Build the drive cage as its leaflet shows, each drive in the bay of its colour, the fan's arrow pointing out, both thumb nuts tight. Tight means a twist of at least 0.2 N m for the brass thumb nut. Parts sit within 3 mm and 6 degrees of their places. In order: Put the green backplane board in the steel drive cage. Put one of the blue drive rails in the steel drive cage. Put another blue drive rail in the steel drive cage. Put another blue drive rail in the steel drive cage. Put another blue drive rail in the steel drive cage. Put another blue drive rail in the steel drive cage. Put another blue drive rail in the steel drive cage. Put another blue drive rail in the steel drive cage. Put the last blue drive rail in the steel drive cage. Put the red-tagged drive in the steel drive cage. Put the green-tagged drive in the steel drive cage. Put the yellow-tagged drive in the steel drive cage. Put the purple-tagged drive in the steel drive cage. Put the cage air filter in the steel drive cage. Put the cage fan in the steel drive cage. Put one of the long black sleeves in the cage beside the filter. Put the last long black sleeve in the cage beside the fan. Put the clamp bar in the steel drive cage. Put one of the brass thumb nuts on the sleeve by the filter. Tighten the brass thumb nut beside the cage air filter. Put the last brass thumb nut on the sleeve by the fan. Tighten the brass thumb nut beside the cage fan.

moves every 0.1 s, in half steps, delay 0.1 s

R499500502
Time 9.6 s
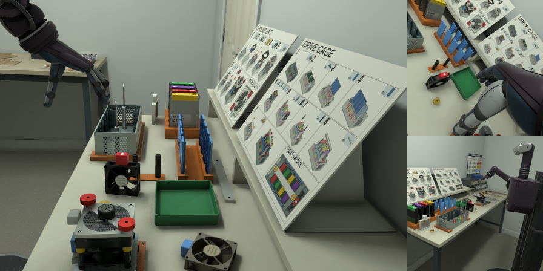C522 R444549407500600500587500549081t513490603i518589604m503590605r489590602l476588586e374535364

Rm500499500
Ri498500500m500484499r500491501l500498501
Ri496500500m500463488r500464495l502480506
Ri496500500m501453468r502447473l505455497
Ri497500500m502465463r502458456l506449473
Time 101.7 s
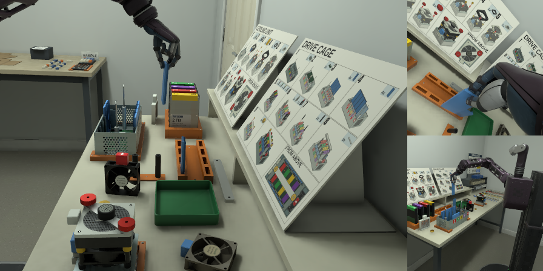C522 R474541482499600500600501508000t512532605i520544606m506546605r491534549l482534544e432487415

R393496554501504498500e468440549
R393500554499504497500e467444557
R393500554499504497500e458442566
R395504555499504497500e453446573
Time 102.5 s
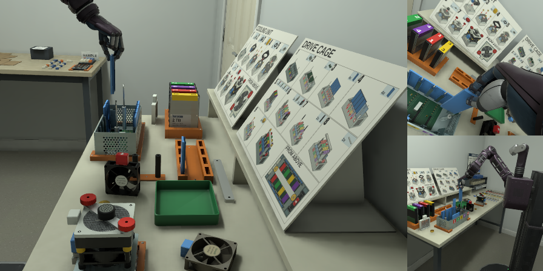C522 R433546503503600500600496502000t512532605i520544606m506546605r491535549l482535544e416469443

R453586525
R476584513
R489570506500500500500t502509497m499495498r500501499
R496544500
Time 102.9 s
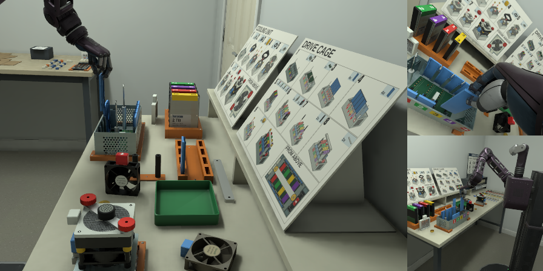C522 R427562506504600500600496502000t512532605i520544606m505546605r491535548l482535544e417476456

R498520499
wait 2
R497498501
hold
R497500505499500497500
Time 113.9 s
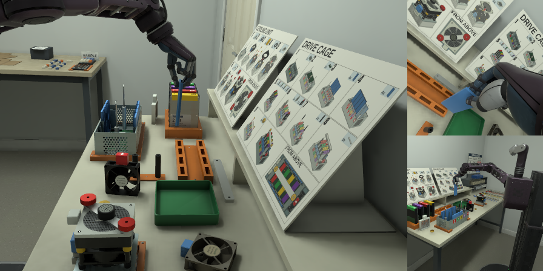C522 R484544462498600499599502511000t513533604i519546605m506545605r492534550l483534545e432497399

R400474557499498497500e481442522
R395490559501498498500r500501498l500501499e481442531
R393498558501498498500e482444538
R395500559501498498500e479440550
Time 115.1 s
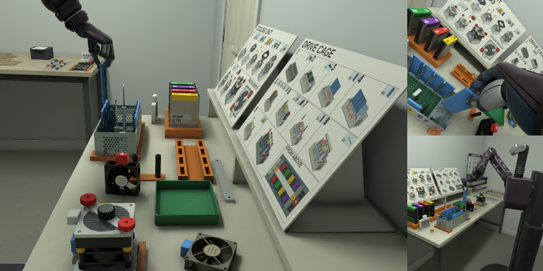C522 R429554494504600499599496514000t513533604i519546605m506545605r492535548l482535544e422473437

R489572506
R495544502
R497520501
hold
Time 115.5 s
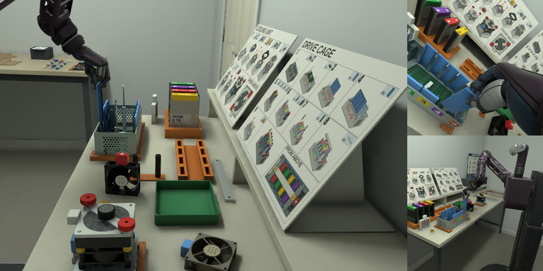C522 R428565494504600500599496514000t513533604i519546605m506545605r492535548l482535544e425479443

hold
R497502507
R495508515497498501500
R496512514
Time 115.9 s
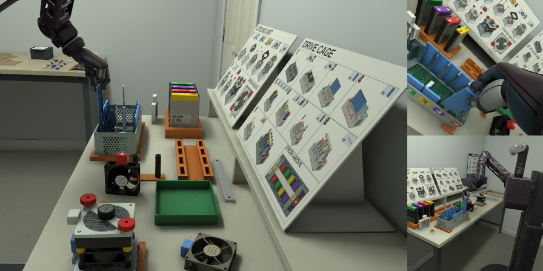C522 R428565495503600499599497515000t513533604i519546605m506545605r492535548l482535544e425480445

R497512507
R499512502e498502510
R497512501e498502508
hold
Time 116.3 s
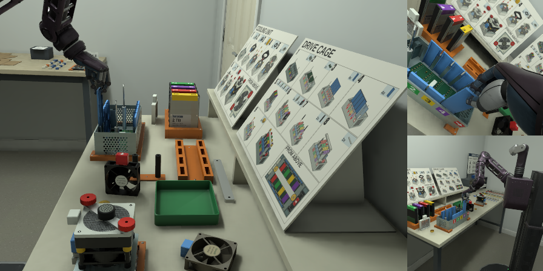C522 R428568496503600499599497515000t513533604i519546605m506545605r492535548l482535544e425481447

R497502501
hold
hold
R497518501
R497536501
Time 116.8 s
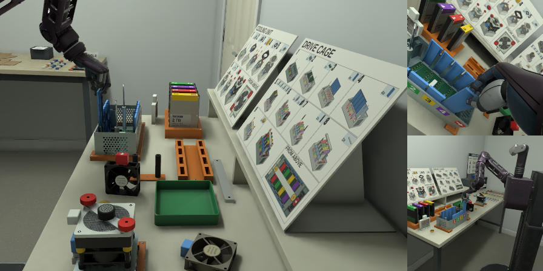C522 R428569496503600499599497515000t513533604i519546605m506545605r492535548l482535544e426482448

R499552502
R499558502
R497560501
R497554501e511540527
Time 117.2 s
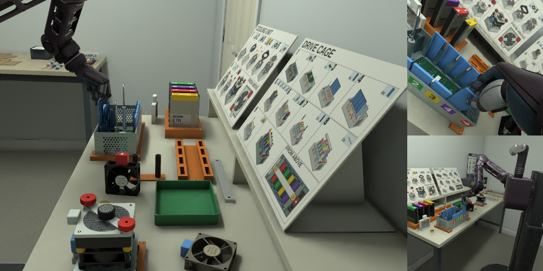C522 R428579496503600498599497515000t513533604i519546605m506545605r492535548l482535544e429491453

R497542501e508530521
R497530501t499505498i500498499e504524515
R498516499t500502500i500499500m500499500
Rt500499500i500501500m500501500
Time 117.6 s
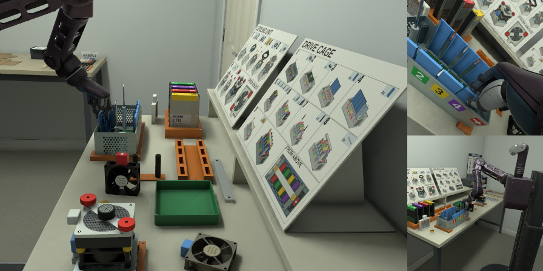C522 R428587496503600499599497515001t512532604i520546605m506545605r492535548l482535544e430495456

Rt500497500i500503500m500504500
Rt500495500i500505500m500505500
Rt500493500i500507500m500507500r500500502l500499502
Rt500495500i500505500r500500503l501498503
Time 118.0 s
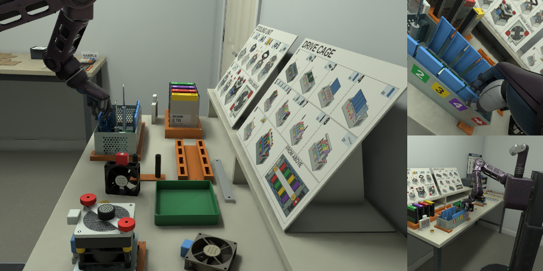C522 R428588496503600499599497515009t512529605i520550605m506550605r492535548l482535544e430496456

R497498501i500502500r500499503l500499504
Rr500500502
Rr500500502l500500502
hold
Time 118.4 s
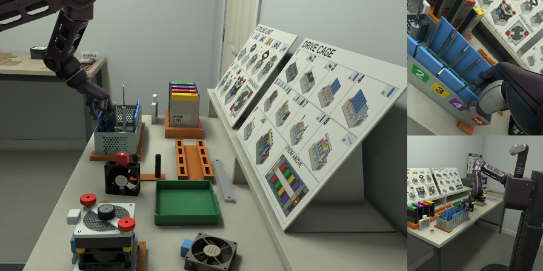C522 R428588496503600499599497515016t512525605i520553605m506554605r492535552l482533548e430495456

Rr500500502l500500501
Rl500500501
Rl500500501
R499492502r500499501
R499480502
R497470501
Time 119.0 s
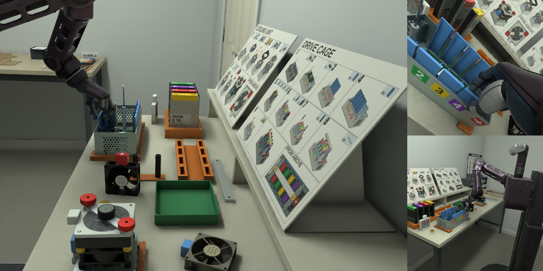C522 R428585496503600499599497515016t512525605i520553605m506554605r492534555l482533550e430494455

R496468500r500500501
R497476501
hold
hold
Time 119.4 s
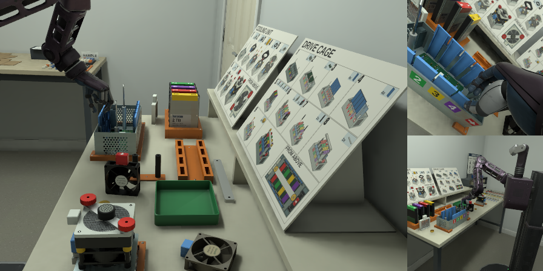C522 R428581496503600499599497515016t512525605i520553605m506554605r492534556l482533550e429491453

hold
R497498501
Ri500501500
Rt500497501i500506502m499497498
Rt500486502i499517503m499487488
Rt500474501i496527501m499483473
Rt500470498i496528497m500489466
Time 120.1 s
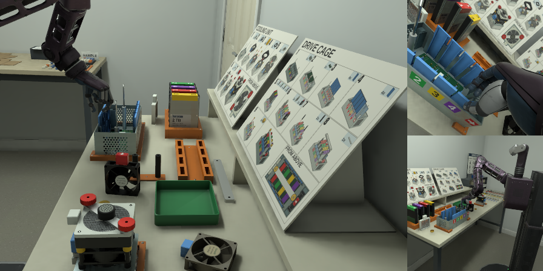C522 R428581496503600499599497515026t512516606i519566608m505545597r492534556l482533550e429491453

Rt500478497i495518496m500497473
Ri496509497m501500485
Rm501499493
hold
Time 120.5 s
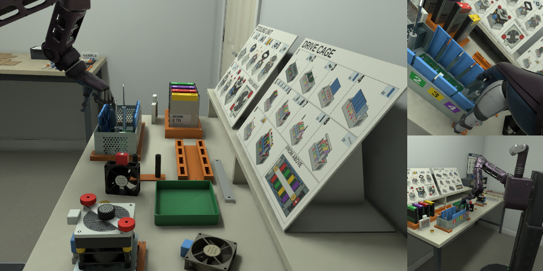C522 R428581496503600499599497515060t512491604i513589604m505537564r492534556l482533550e429491453

R497496501
R499476502
R501456503500496500500e487464481
R506456507500486500500
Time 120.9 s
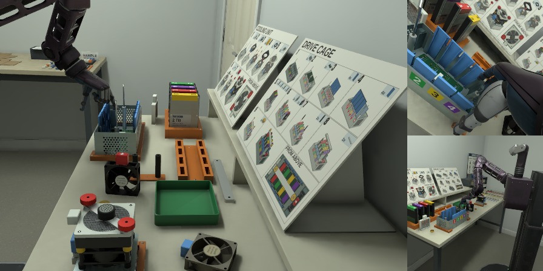C522 R428578497503600499599497516060t512490603i513589604m506536562r492534556l482533550e428487451

R511468514498478499500t500509501i500495501
R517484521498470499500t500516501i500488501e516508466
R521492525498462499500t500515501i500488501e523520460
R523496526500460500500t500512500i500487500e524522458
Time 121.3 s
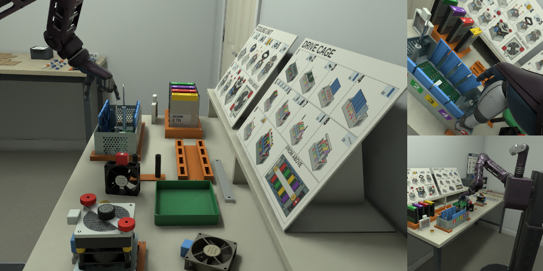C522 R431573500504600498595497532044t512501605i513580605m506536562r492534556l482533550e430487444

R523494526500458500500t500512500i500487500e524526458
R521494525500460500500t500506500i500488500e521524464
R521496525498458499500t500504500i500495500e519524465
R523496526498458499500t500502500i500496500e517528468
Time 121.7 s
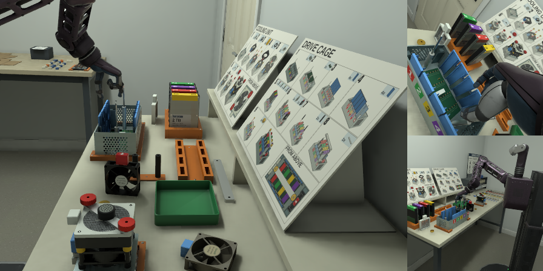C522 R436572505504600499579498561025t512513605i513565605m506536562r492534556l482533550e434491437

R522494528500460500500i500498500
R522494528500460500500t501500500
R523494526498458499500t501506499i501494499m500500499r500500498l500500499e507512485
R523494526498458499500t500503500i500498500m499500500r499500500l501500500e509518486
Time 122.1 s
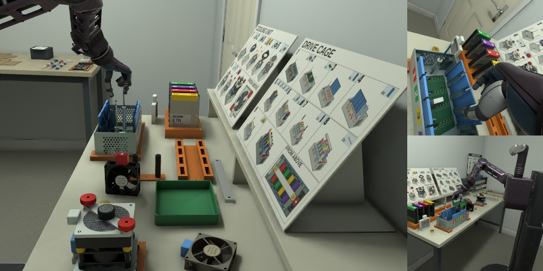C522 R441571510504600499562498578022t513514605i513563605m506536562r492534556l482533550e436494434

R523494526500458500500t500507499i500494499m500500498r500500498l500500499e510524487
R521496525500458500500t499498500i499503500m500500501r500500501l500500501e510524493
R521496525499460497500
R520494527499460497500i500504501
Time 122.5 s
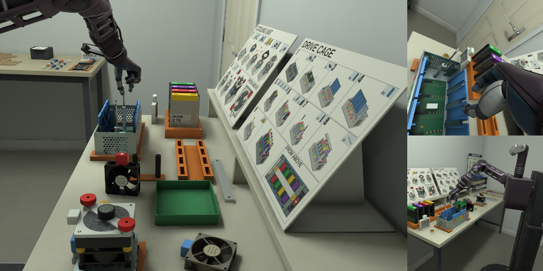C522 R446570515504600499537499593017t513518604i513560605m505536562r492534555l482533550e437498433

R522494528499458497500
R523494526501458498500
R524496524501458498500
R522494524501458498500
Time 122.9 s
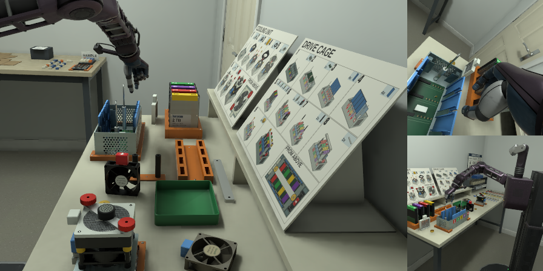C522 R451569521506600500506499600021t512516604i513563605m505536563r492534556l482533550e439505435

R521494525499458497500
R520496527499458497500
R522496528499458497500
R521496525499460497500
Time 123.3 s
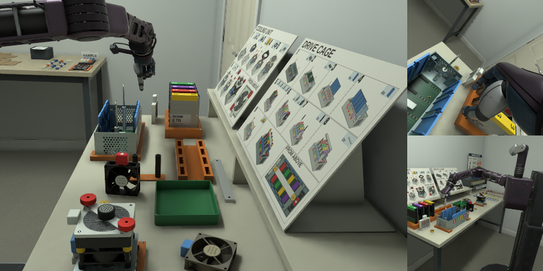C522 R456568525506600501480500598021t512516604i513563605m505536563r492534556l482533550e441516441

R518494522499464497500
R514496518499470497500
R508498515501478498500
R503498508501488498500
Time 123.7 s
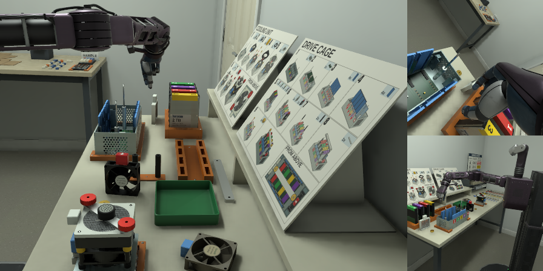C522 R460568530506600503457500590021t512516604i513563605m505536563r492534556l482533550e439521450

hold
hold
hold
B503506495
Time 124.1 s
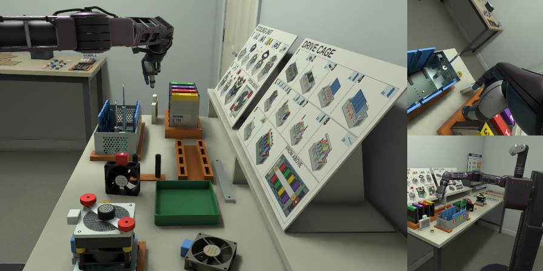C522 R460568530507600503455500589021t512516604i513563605m505536563r492534556l482533550e438521451

B507516487
B512527479
B518537471
R499500506 B522545464
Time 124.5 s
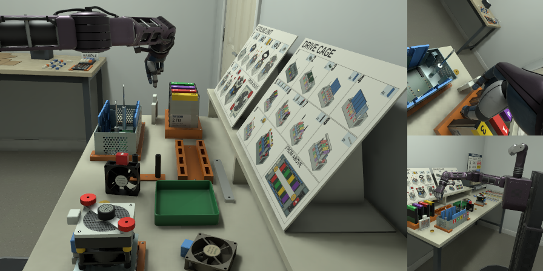C522 R464567534507600503461500592021t512516604i513563605m505536563r492534556l482533550e438521457

B525551458
B527555455
B529558453
B528557455
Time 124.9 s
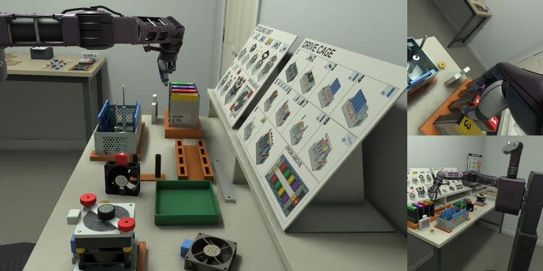C522 R474567542507600502473500596021t512516604i513563605m505536563r492534556l482533550e437521469

B526554457
B524549460
B521542466
B516534473
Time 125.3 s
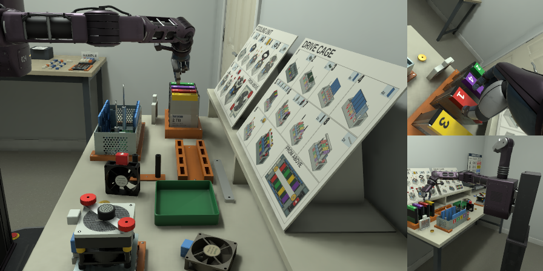C522 R484568548507600501485500599021t512516604i513563605m505536563r492534556l482533550e439521480

B511524480
B506512489
hold
hold
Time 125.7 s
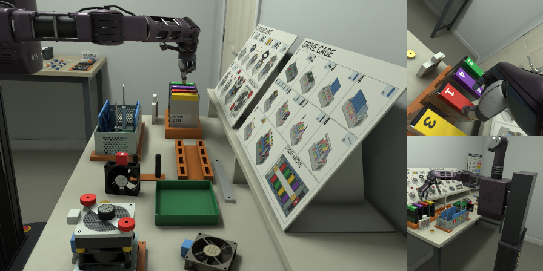C522 R487568550507600500489500599021t512516604i513563605m505536563r492534556l482533550e439521483

hold
hold
hold
R499484502
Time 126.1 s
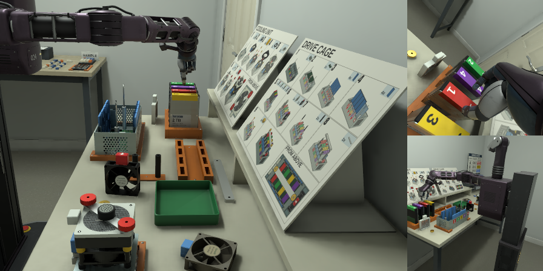C522 R487567549507600501489500599021t512516604i513563605m505536563r492534556l482533550e439521483

R497474501
R496488505
R495516506
R496534509
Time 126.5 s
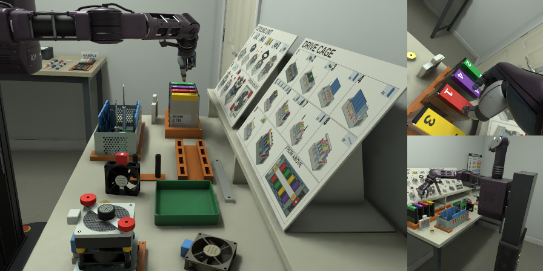C522 R487566550507600501489500599021t512516604i513563605m505536563r492534556l482533550e439521483

R497538507
R496526505
R496510503
hold
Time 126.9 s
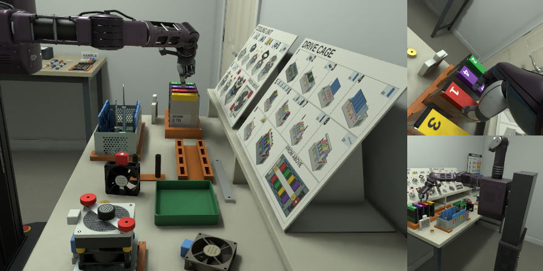C522 R487572550507600501489500599021t512516604i513563605m505536563r492534556l482533550e439524483

hold
R497516501500498500500
R496532498501498503500t501505500i500495500
R498536499
R497526501t500505500i499494500
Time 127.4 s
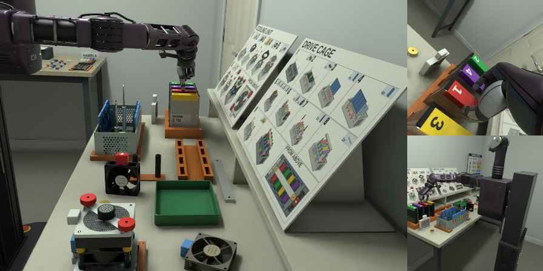C522 R486576550506600501488500599018t513518604i513560606m505536563r492534556l482533550e439527484

R497512501t500504500i500494500
R497504501i500494500
R497500501t500506499i501492498
Rt502520494i504479492m500500498r500500498l500500498
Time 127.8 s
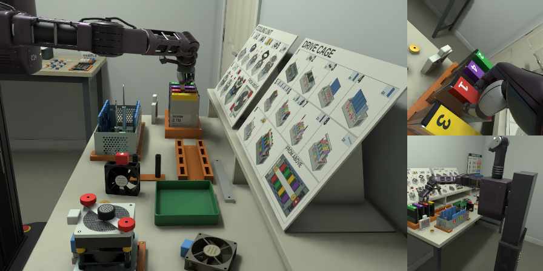C522 R486578550506600501488499599013t513521605i512556606m505536563r492534556l482533550e439528484

Rt504533486i506469484m500500497
Rt504536483i506466481r500500497l501500498
Rt504536482i506466480m500500497l501501498
Rm500500497r500500498
R497496501r500500498l500500498
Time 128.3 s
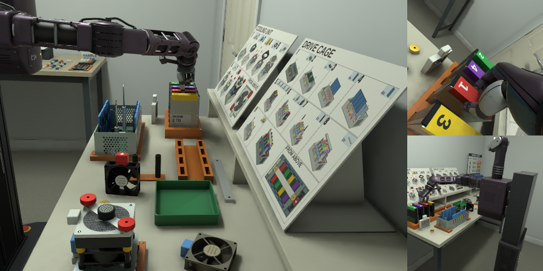C522 R486578550506600501488500599010t512523604i513554605m505536558r492534552l482534547e439528484

R497476501t505535483m500500497r500500498l500500498
R499452502e501468498
R498418504t505536482i507466481m500500497r500500498l500500498e498452499
R495394502e497440501
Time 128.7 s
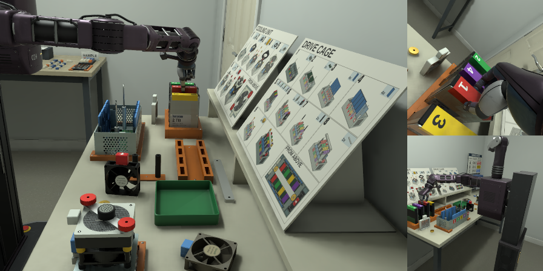C522 R487571550506600501488500599010t513522604i513554605m506536555r492534550l482534545e439523484

R491384500e496438503
R487382499m500501499r500501498l500501499e492440498
R474390494e490442484
R455400488e486444463
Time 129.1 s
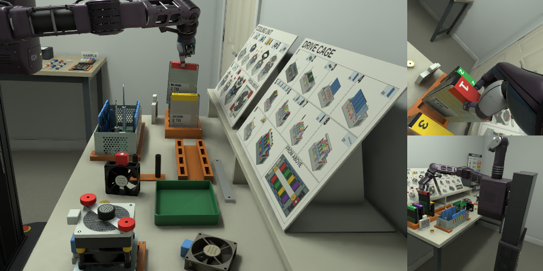C522 R484549549506600501488500599011t513522604i513554605m506537553r492534548l482534543e438511482

R431418479e483450437
R413438473501500503500r499501499l500501499e478458424
R402460468500500504500e474468417
R396476467e472478418
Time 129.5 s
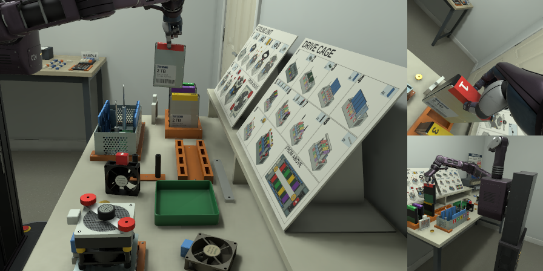C522 R469536544506600501488499599011t513522604i513554605m506537553r491535547l482535543e434502468

R394488466500500504500e469482424
R394492468e467484429
R400494469500498504500e466486436
R410494471500498504500e469488448
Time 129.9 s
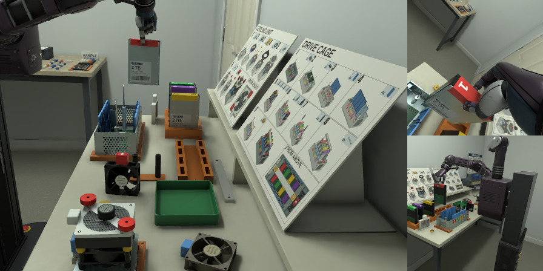C522 R449535537504600502488499599011t513522604i513554605m506537553r491535547l482536542e427499453

R427494477
R447494486
R469496495
hold
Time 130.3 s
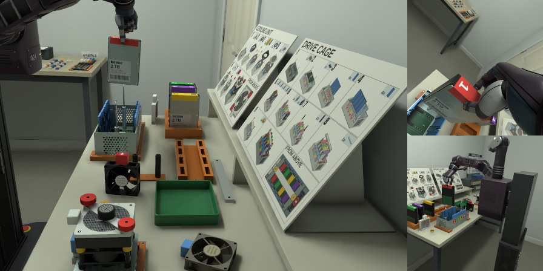C522 R437534533503600502488499599011t513522604i513554605m506537553r491535547l482536542e423498447

hold
R499496502
hold
R497504501
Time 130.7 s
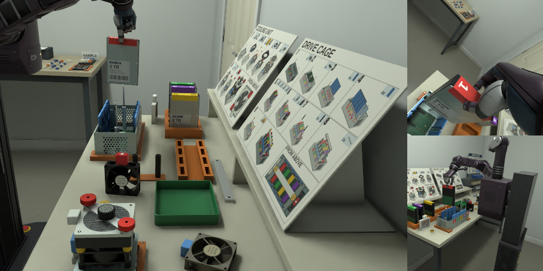C522 R437534533502600502488499599011t513522604i513554605m506537553r491535547l482536542e423498447

R496520503
R496536503498500499500
R497548501496498498500
R497548501
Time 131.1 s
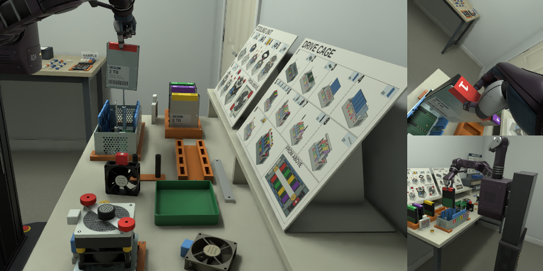C522 R437541533503600501487500599011t513522604i513554605m506537553r491535547l482536542e424501446

R497540501e504514497
R497524501e501506498
Re499502497
hold
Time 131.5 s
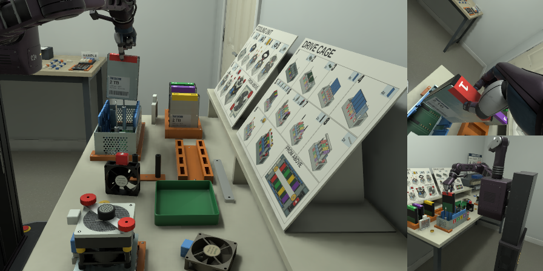C522 R437548533503600500487500599011t513522604i513554605m506537553r491535547l482536542e425503446

hold
hold
hold
hold
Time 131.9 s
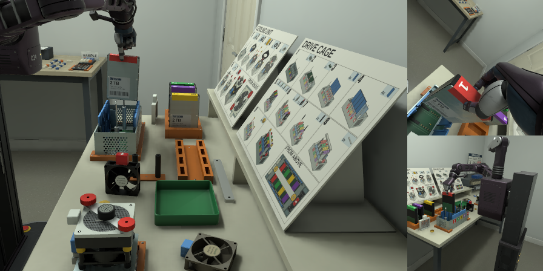C522 R437548533503600500487500599011t513522604i513554605m506537553r491535547l482536542e425503446

hold
R497502501
R497506501501502503500
R496510500
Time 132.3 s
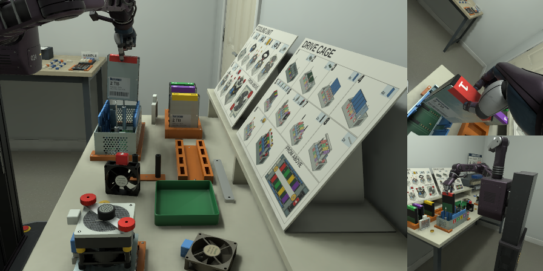C522 R437549533502600500487500599011t513522604i513554605m506537553r491535547l482536542e425504446

R497508501
R504504502
R508500502501500498500
R505498503501500494500
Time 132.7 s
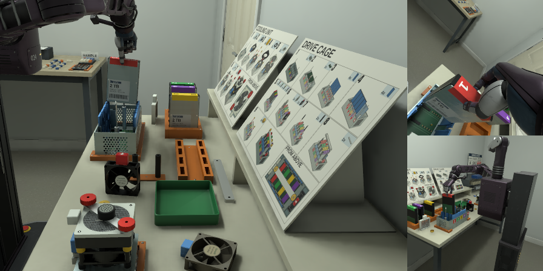C522 R438551533502600501488499599011t513522604i513554605m506537553r491535547l482536542e425505446

R499498502500500491500
R495502502
R495510502
R497516501
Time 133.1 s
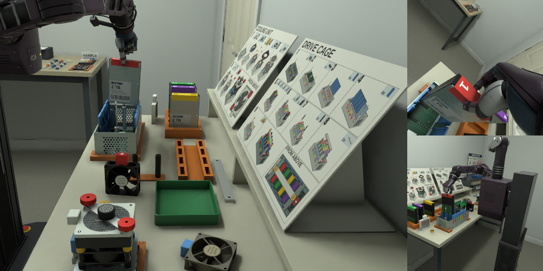C522 R439553533506600501488500599011t513522604i513554605m506537553r491535547l482536542e425505446

R496518500
R495510502
hold
hold
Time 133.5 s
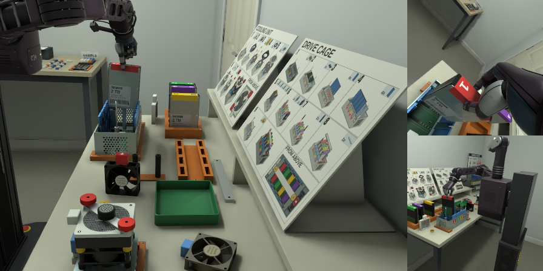C522 R438555533505600501488500599011t513522604i513554605m506537553r491535547l482536542e426507445

hold
R491506500e497498496
R485518500e498502495
R483522499502500496500e496504494
R485520500502500492500e496502494
